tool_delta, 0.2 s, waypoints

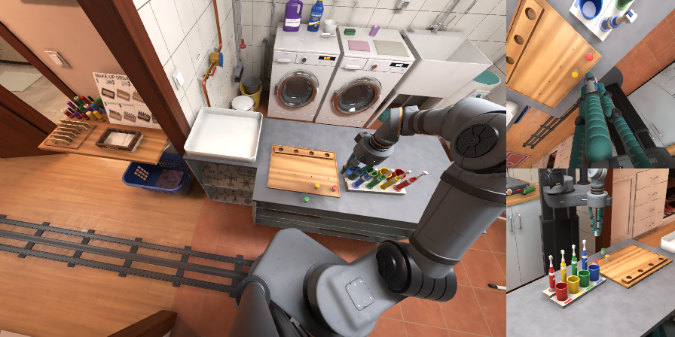R 407 635 346, -1 100 1, 97 1 -24, 25. Base. Camera 841, 0 87 50, 100 0 0

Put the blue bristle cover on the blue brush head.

R519546481499500494497 B500500500
